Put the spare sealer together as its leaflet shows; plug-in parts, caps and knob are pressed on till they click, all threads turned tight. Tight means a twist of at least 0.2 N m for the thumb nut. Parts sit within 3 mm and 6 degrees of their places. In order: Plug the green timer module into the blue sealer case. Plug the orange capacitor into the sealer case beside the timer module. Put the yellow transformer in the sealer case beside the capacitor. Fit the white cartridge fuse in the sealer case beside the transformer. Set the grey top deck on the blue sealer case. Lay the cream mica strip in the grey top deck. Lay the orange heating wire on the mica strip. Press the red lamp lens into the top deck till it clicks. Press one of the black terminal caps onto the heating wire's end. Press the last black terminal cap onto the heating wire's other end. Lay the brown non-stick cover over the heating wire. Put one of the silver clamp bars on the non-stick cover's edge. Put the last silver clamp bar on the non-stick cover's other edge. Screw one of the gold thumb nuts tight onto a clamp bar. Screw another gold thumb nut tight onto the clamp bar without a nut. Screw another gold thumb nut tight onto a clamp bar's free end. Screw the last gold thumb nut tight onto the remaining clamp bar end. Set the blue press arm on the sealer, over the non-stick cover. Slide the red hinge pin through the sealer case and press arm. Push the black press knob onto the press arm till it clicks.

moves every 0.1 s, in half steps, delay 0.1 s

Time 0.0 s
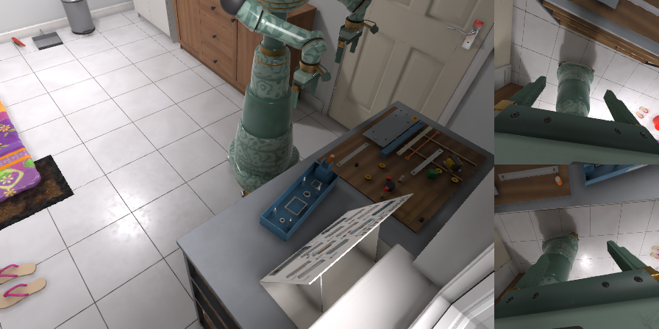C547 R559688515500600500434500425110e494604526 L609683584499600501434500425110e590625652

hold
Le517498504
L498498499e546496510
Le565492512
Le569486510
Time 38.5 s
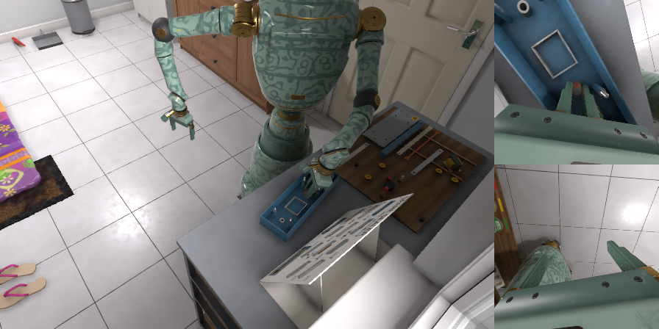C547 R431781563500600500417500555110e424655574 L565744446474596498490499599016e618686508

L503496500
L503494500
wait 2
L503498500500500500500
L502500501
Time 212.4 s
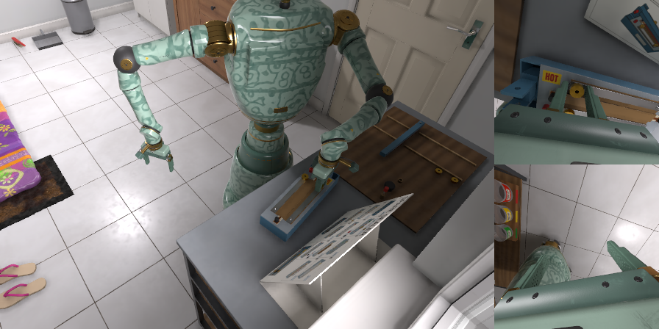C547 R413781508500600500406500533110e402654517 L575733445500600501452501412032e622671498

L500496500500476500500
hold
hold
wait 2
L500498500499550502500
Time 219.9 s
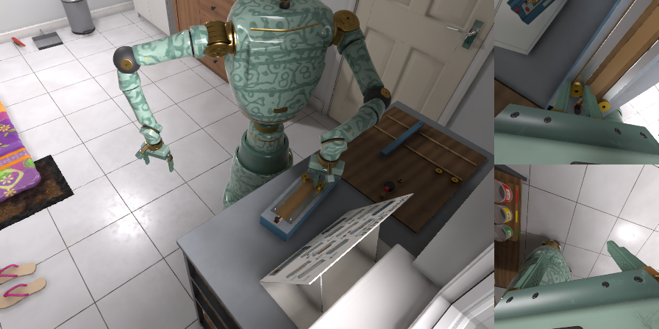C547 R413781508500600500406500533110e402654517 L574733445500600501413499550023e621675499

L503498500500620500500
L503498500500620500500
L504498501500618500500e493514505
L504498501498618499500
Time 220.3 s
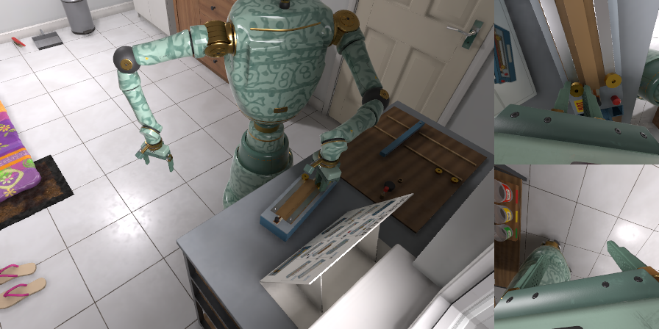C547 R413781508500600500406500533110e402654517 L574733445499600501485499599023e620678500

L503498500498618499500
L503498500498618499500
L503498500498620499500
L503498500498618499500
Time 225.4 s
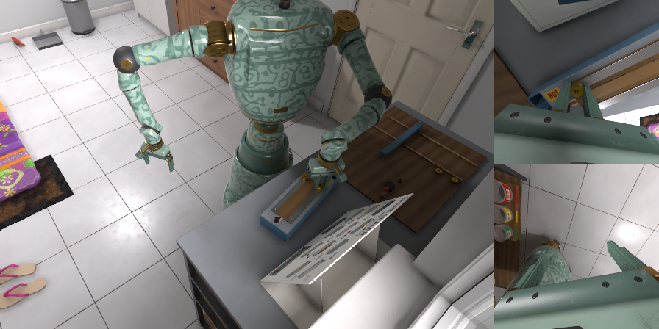C547 R413781508500600500406500533110e402654517 L574733445500600501400500505023e622674499

L502498501500612500500
L502498501500614500500
L503498500500616500500
L504498501500612500500
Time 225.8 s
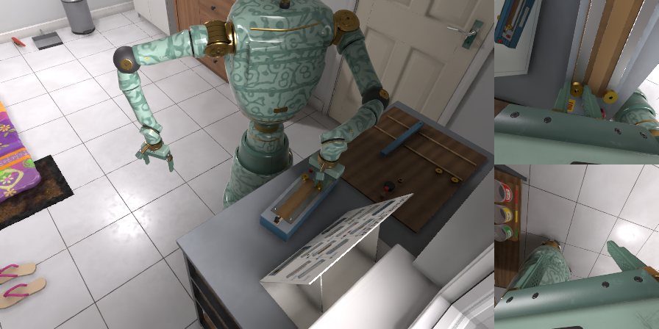C547 R413781508500600500406500533110e402654517 L574733445500600501437499578023e620677500

L504498501498614499500
L503498500498614499500
L503498500498612499500
L503498500498612499500
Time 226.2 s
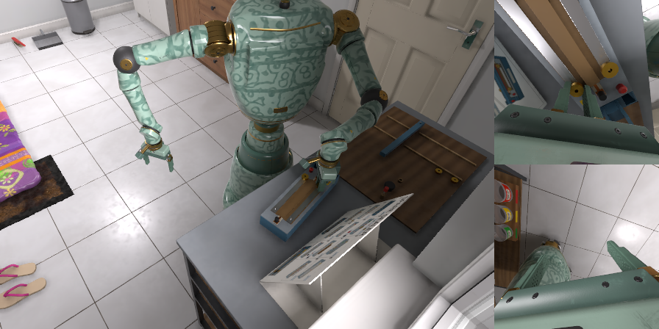C547 R413781508500600500406500533110e402654517 L574733445500600501516499599023e620678501

L503498500498614499500
L504498498498616499500
L503498500498616499500
L503498500500616500500
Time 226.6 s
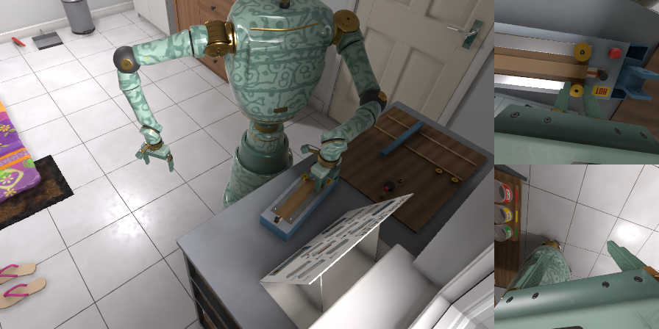C547 R413781508500600500406500533110e402654517 L574733445500600501584500555025e619679501

L502498501500616500500
L502498501500610500500
L503500503500582500500e496510505
L503500503500554500500
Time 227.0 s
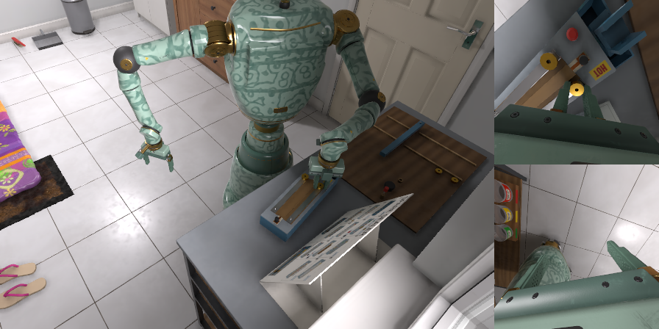C547 R413781508500600500406500533110e402654517 L574733445500600501598501478025e619681502

L504500501498528499500
L503500500
hold
hold
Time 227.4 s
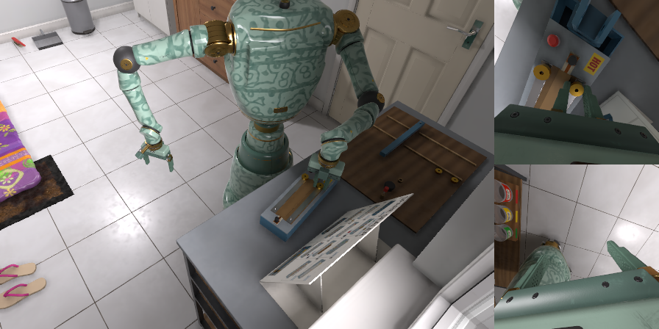C547 R413781508500600500406500533110e402654517 L574733445500600501593501462025e619681502

L503500500501502498510
hold
hold
hold
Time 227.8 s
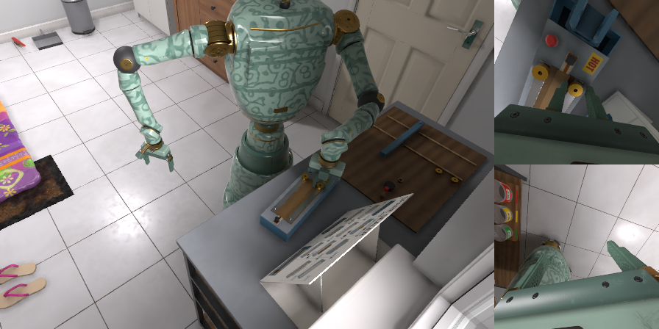C547 R413781508500600500406500533110e402654517 L575733445500600501592500461035e618681502

L499492502
L500482500
L512474505
L529470509
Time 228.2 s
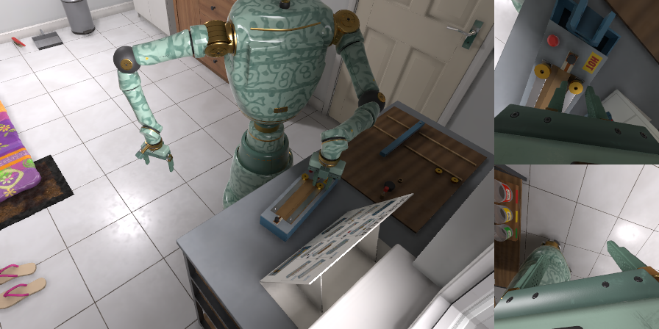C547 R413781508500600500406500533110e402654517 L575730445500600501592500461035e620679501

L557470516500490500500
L585474523500470500500
L599482527500454500500
L605490530500444500500
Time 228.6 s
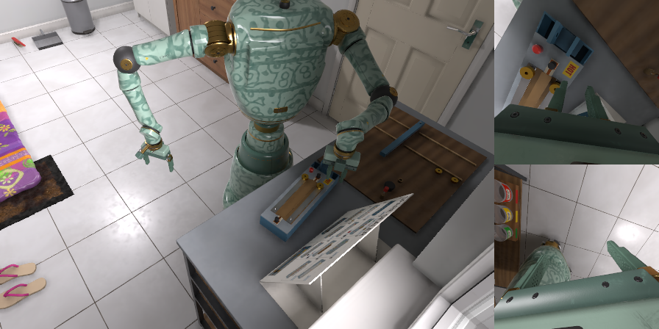C547 R413781508500600500406500533110e402654517 L591724450500600500598500480035e634676507

L604494528502438501500
L596496528502434501500
L592498527500432500500
L587500523500434500500
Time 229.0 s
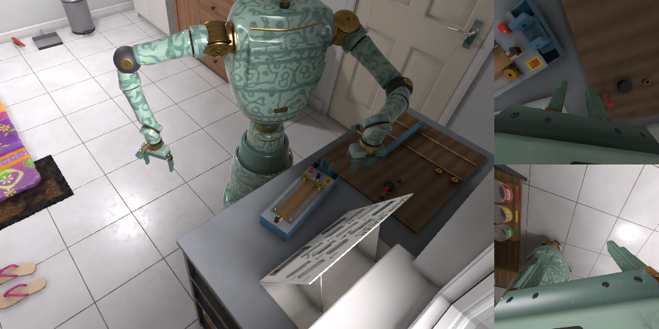C547 R413781508500600500406500533110e402654517 L613724456500600500596500528035e649673518

L583500522500436500500
L577502522503438500500
L573502521502440501500
L574502520500438500500
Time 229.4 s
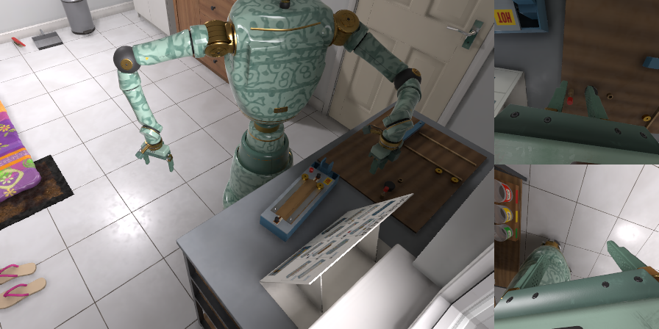C547 R413781508500600500406500533110e402654517 L630724460499600501573500569035e657670527

L576504521500436500500
L576504521501436498500
L576504521501438498500
L576504521500436500500
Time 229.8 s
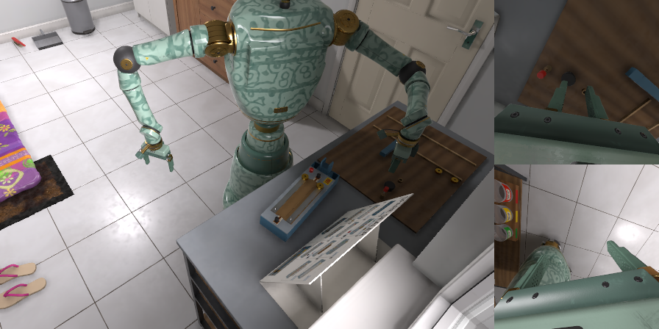C547 R413781508500600500406500533110e402654517 L646725465500600501532499595035e662667535

L579506524500436500500
L582508523500438500500
L585508523500438500500
L589510524500436500500
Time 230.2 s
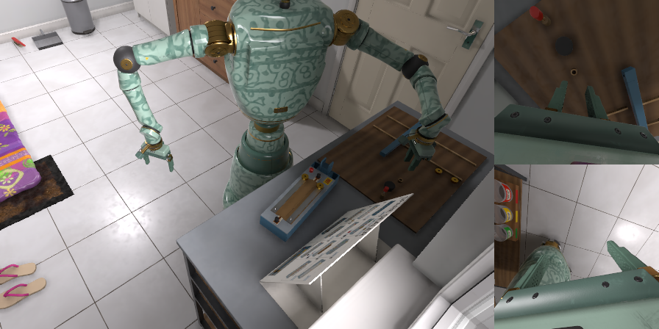C547 R413781508500600500406500533110e402654517 L664727470499600501484499599035e666665541

L595514526498436499500
L604516528500436497500
L610522531500444500500
L608528529500458500500
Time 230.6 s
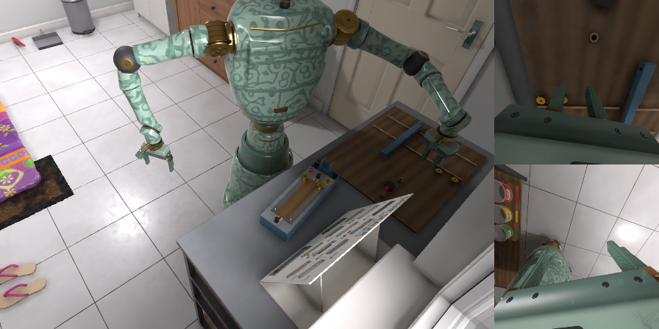C547 R413781508500600500406500533110e402654517 L686730476499600501441499581035e667664544

L589532524500476500500
L560532516500490497500
L531524507
L509512502
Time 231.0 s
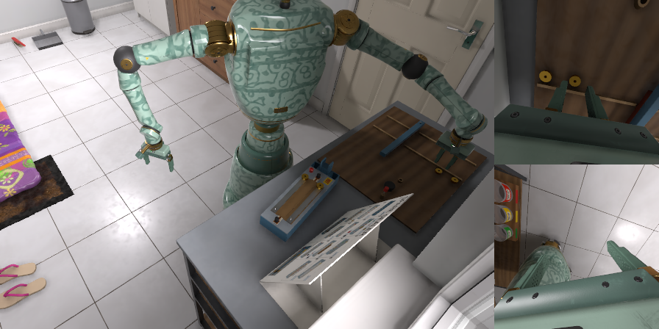C547 R413781508500600500406500533110e402654517 L700737480499600501432499573035e665666541

hold
hold
hold
hold
L498510499
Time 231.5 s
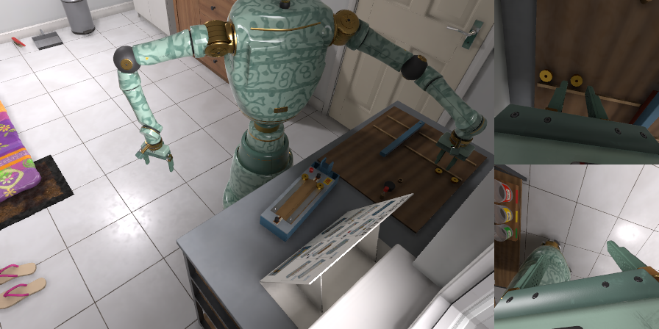C547 R413781508500600500406500533110e402654517 L700737480500600501432500574035e665667541

L498522496
L498532496
L498534499
L499528502
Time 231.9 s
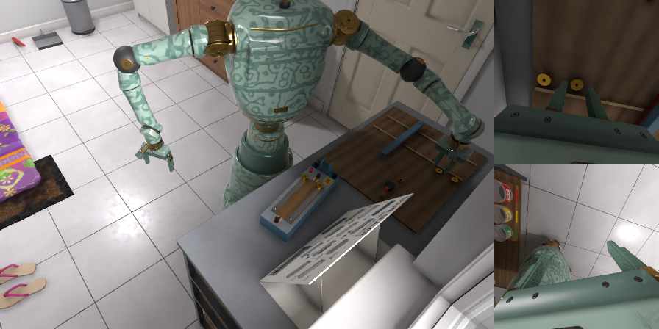C547 R413781508500600500406500533110e402654517 L700742479500600501432499574035e663669538

L500518500
hold
L500500500500502500500
hold
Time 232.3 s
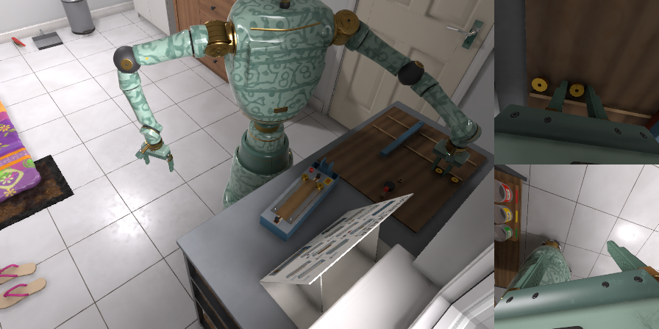C547 R413781508500600500406500533110e402654517 L700746479500600501433500574035e662670537

L500500500500500500465
L500500500
hold
hold
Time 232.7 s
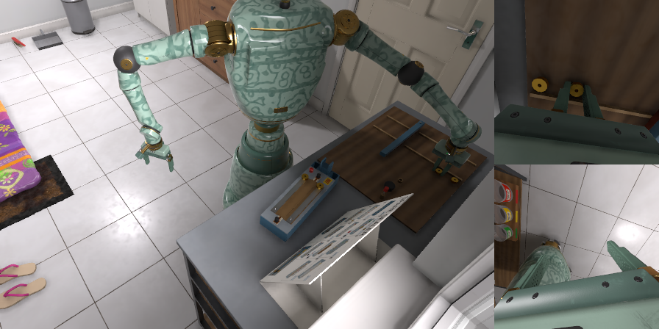C547 R413781508500600500406500533110e402654517 L700746479500600501433499574023e662670537

hold
hold
L499486502
L497472503
L485452509
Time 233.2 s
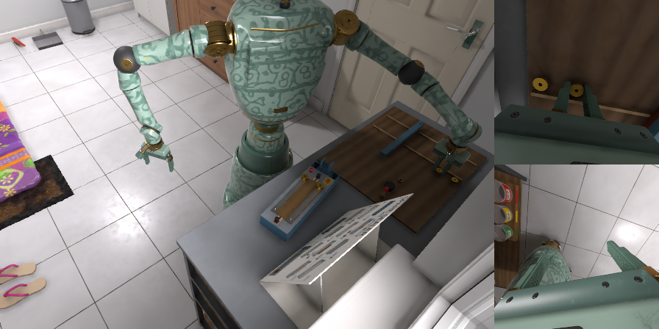C547 R413781508500600500406500533110e402654517 L700743479500600501433500574023e663669539

L464434515
L439418530
L417416541
L409426544
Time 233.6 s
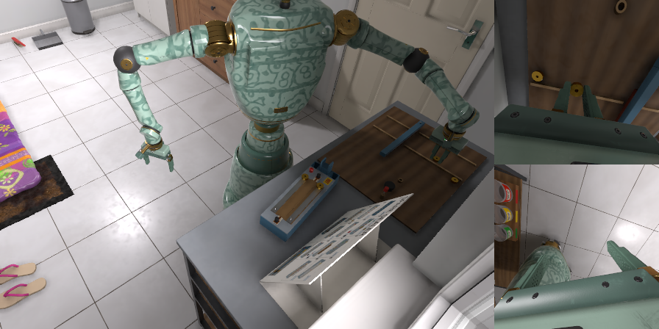C547 R413781508500600500406500533110e402654517 L688727485501600500433501574023e670661554

L414444541
L433472531
L458496520
L480504509
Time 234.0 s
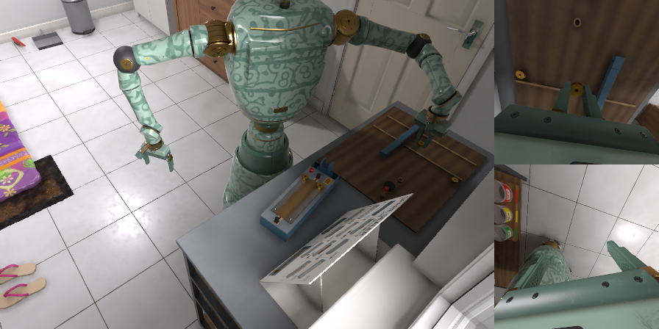C547 R413781508500600500406500533110e402654517 L673720491500600501433500574023e672655562

hold
hold
hold
B500501497
B499502487
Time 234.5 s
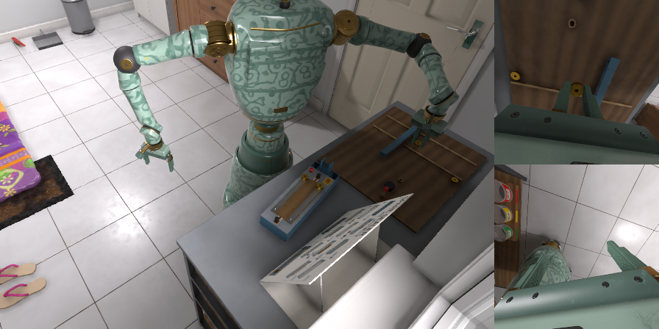C547 R413781508500600500406500533110e402654518 L673720492500600501433499574023e672655562

B497503472
B496504458
B496505447
B495507437
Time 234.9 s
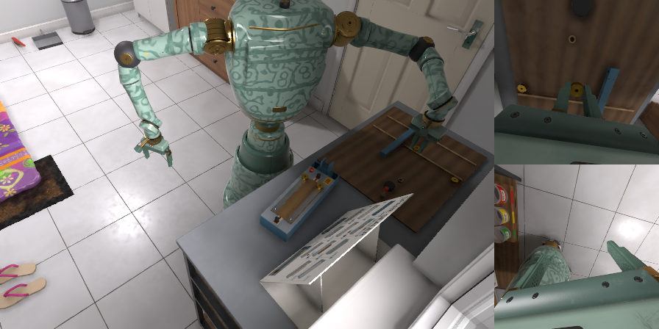C547 R409781522500600500409500542110e399654535 L666720480500600501440499580023e672655548

B495508431
B495508427
B494508427
B494508430
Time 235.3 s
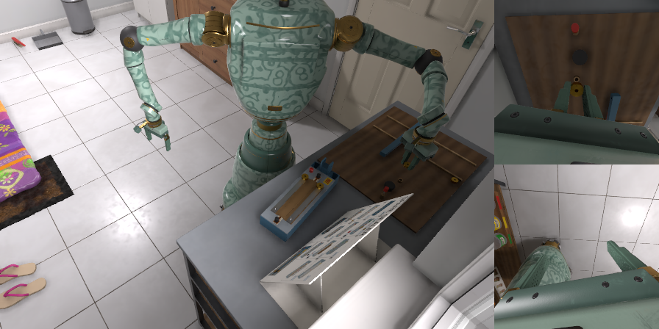C547 R405781551500600500420500560110e399654567 L648720457500600501458499591023e668656521

B495507437
B496506446
B497504459
B498503472
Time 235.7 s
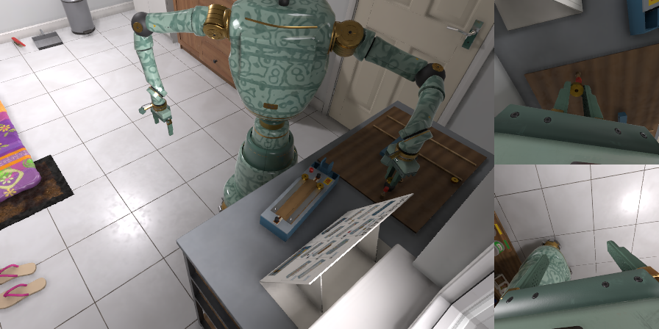C547 R407781576500600500432500573110e403654591 L629720441500600501475499597023e661656502

B499501486
hold
hold
hold
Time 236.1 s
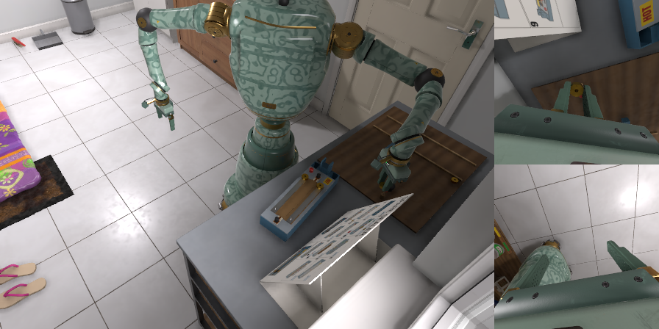C547 R408781582500600500435500576110e404654595 L625720438500600501479499598023e660655500

hold
L486484499500498500500
L468470495500494500500
L445470491500480500500
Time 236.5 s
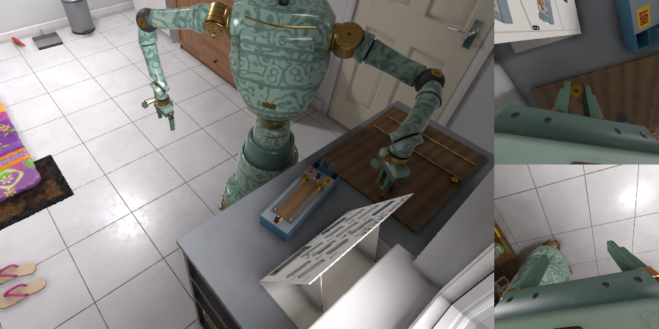C547 R408781582500600500435500576110e404654595 L622717437500600501477499597023e659656498

L429480488500462500500
L419486485500448500500
L419492485500440500500
L423494486500438500500
